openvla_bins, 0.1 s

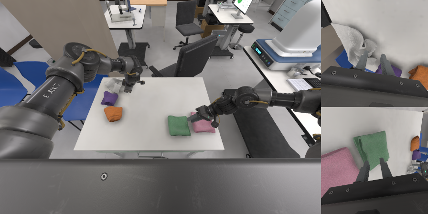R 185 78 646, -64 43 63, -76 -32 -56, 30. L -250 -137 808, -41 20 89, -10 96 -27, 35. Base. Camera 1473, 0 -53 -85

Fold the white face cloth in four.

128 128 128 128 128 128 69 126 130 132 127 129 129 74 128 128 128
